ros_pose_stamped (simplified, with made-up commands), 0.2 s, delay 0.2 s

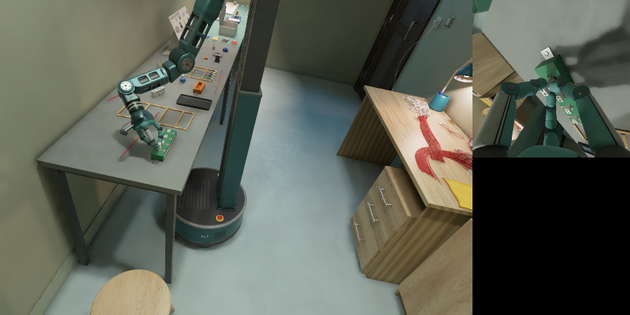R 273 310 864, -46 10 -88, 27 -93 -24, 11, tips 0 -18 152, 5 3 151, -15 9 152. Base. Camera 110 1286 1620, -15 -77 -62, -98 6 16
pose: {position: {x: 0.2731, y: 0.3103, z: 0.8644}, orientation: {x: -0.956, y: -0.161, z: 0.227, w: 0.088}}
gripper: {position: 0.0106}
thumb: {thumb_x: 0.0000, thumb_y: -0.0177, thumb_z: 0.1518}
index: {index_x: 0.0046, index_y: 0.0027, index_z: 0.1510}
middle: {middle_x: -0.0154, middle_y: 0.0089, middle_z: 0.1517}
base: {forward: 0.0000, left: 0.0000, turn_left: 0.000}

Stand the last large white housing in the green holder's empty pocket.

pose: {position: {x: 0.2738, y: 0.3107, z: 0.8528}, orientation: {x: -0.957, y: -0.162, z: 0.222, w: 0.088}}
gripper: {position: 0.0000}
thumb: {thumb_x: 0.0000, thumb_y: -0.0134, thumb_z: 0.1501}
index: {index_x: 0.0043, index_y: 0.0015, index_z: 0.1507}
middle: {middle_x: -0.0110, middle_y: 0.0036, middle_z: 0.1491}
base: {forward: -0.0001, left: 0.0000, turn_left: 0.000}
